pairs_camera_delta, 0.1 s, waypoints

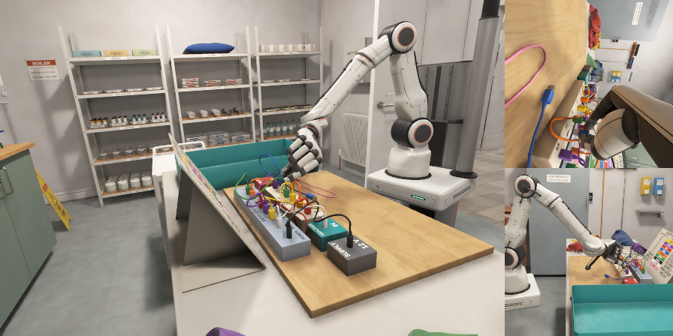R 101 32 857, -73 66 -17, 34 14 -93, 0, tips 22 51 176, 22 82 178, 10 64 89, -15 61 79, -32 59 72. Base. Camera 388, -6 -96 -29

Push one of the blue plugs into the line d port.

position x=-1 y=+0 z=+1 grip=-1 thumb thumb_x=+0 thumb_y=+7 thumb_z=-2 index index_x=+1 index_y=-9 index_z=-2 middle middle_x=+0 middle_y=+0 middle_z=+0 ring ring_x=+0 ring_y=+0 ring_z=+0 little little_x=+1 little_y=+0 little_z=+0 | base forward=+0 left=+0 turn_left=+0.0
